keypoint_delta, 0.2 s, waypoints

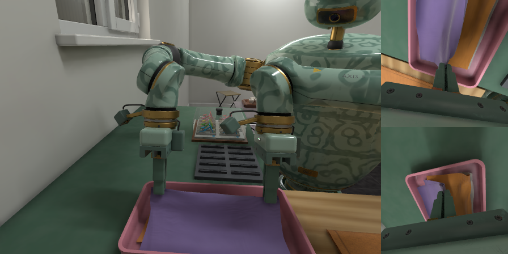R -59 263 371, -3 98 -22, 9 22 97, 2. L 151 267 352, -1 97 -25, 9 25 96, 3. Base. Camera 346, 0 35 94, 100 -1 0

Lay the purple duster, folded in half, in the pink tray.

R501510508501503509501500501 L501510507501502511501501502 B500500500
